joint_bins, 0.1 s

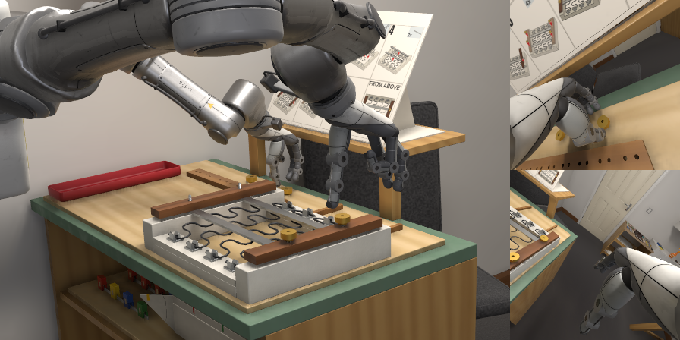R joints 54 103 -60 122 -108 48 -133, 505 -396 235, 0 0 -100, 100 -1 0, 104, tips 9 -10 133, 26 112 135, 7 113 135, -11 43 72. L joints 81 37 -114 65 53 -38 94, 848 241 51, 3 1 -100, -96 -26 -3, 38, tips 14 -24 134, 26 -78 135, 6 -78 135, -11 -44 71. Torso joints 752. Base. Camera -288 -1266 592, 55 79 -26, 81 -58 -5

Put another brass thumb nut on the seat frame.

128 128 128 128 128 128 128 255 128 128 128 128 128 128 128 128 128 128 128 128 128 126 124 125 129 131 130 95 128 128 128 128 128 128 128 128 128 128 128 128 128 128 128 128
